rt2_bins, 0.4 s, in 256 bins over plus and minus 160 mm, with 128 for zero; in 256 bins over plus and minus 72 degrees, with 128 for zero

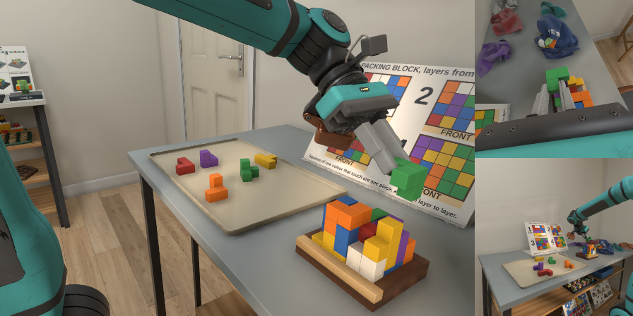R 419 -344 164, -20 -71 -67, -96 26 0, 20. Camera -19 -463 321, 68 64 -35, 68 -73 0

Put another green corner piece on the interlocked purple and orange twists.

0 128 127 112 127 128 128 254
